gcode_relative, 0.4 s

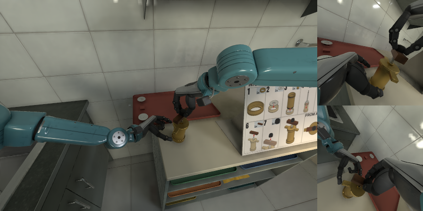R 473 -156 165, -1 0 -100, 90 43 -1, 16, tips 15 30 124, 23 60 125, 6 62 125. L 483 -115 56, -22 -88 -42, -97 25 -1, 52, tips 15 -1 124, 15 -93 125, 6 -43 74. Base. Head -10 40. Camera 183 -15 455, 75 -13 -64, -17 -98 0

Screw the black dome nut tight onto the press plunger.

T1 G91 G1 X0.9 Y0.2 Z0.8 A0.0 B-0.2 C-34.6 S1.7
T2 G91 G1 X0.0 Y0.0 Z0.0 A0.0 B0.0 C0.0 S52.2
